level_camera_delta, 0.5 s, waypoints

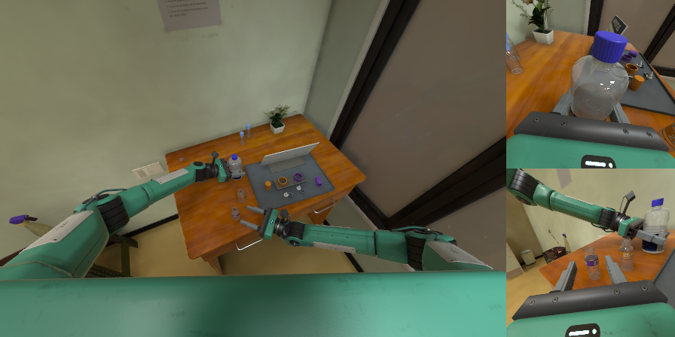R -27 712 317, -93 1 36, 36 1 93, 56. L -66 729 568, 86 36 36, 39 1 -92, 60. Base. Head -1 52. Camera 777, 0 79 62, 100 0 0

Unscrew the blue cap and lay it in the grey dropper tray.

R510440530433509489495 L500500500499500500495 B500500500
